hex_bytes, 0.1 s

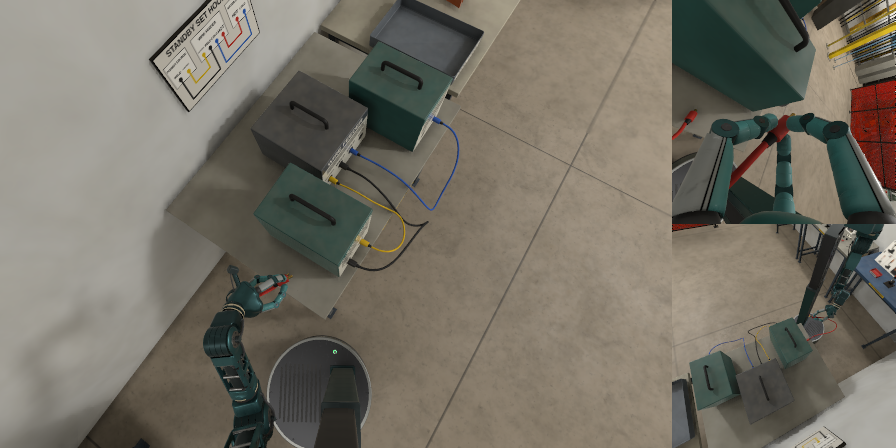R -183 961 118, 66 56 50, 75 -40 -53, 16, tips 0 -18 151, 11 6 150, -16 9 151. Base. Camera 2102, -3 96 29, 100 3 0

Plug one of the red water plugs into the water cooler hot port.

8A179872489F87D794FF5800800800800800800800800800800800800
